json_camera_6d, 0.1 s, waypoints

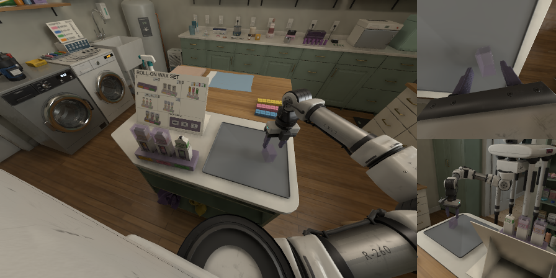R 284 27 613, 1 68 73, 100 -3 2, 60. Base. Camera 563, 0 -68 -74
{"arm": {"position": [0.284, 0.027, 0.613], "rotation": [-0.031, -0.734, 0.679, 1.000, -0.027, 0.016], "gripper": 0.060}, "base": [0.000, 0.000, 0.000]}

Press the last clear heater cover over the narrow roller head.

{"arm": {"position": [0.283, 0.026, 0.612], "rotation": [-0.045, -0.733, 0.679, 0.999, -0.040, 0.023], "gripper": 0.060}, "base": [0.000, 0.000, 0.000]}
